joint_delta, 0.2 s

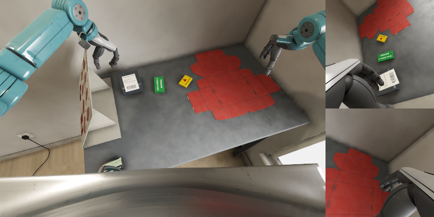R joints 39 50 -27 86 42 -78 31, 525 -425 1169, -11 3 -99, 95 -29 -12, 94, tips 15 -8 124, 21 101 126, 4 101 125. L joints 64 24 -55 60 62 -80 -28, 562 210 1150, -16 32 -94, -56 75 35, 43, tips 15 -18 124, 21 -76 125, 4 -76 125. Torso joints 565. Base. Camera 82 -3 1606, 50 -2 -86, -4 -100 0

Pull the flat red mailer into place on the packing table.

R500500500500500500500501t500501500i500500500m500500501 L488488520517487517604505t500503500i500497500m500497500
